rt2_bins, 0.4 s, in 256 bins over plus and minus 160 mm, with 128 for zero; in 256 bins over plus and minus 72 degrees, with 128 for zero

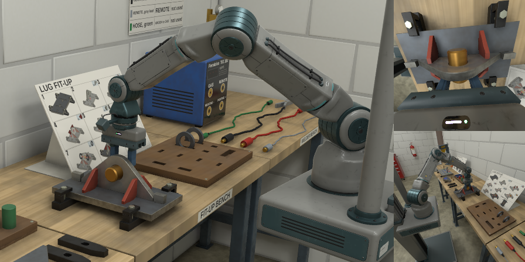R 560 270 912, 0 0 -100, 99 15 0, 40. Base. Camera -546 1505 1524, 55 -78 -29, -80 -59 6

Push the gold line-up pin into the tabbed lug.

0 128 128 126 128 128 128 124 128 128 128
